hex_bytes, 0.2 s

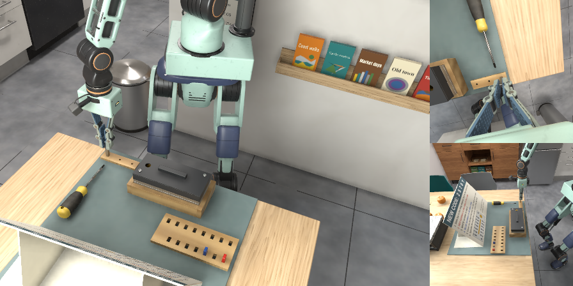R -239 791 827, 0 100 0, -94 0 34, 7. Base. Camera 864, 6 68 73, 100 -9 0

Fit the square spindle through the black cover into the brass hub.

80280C77B800800800FFF800800800
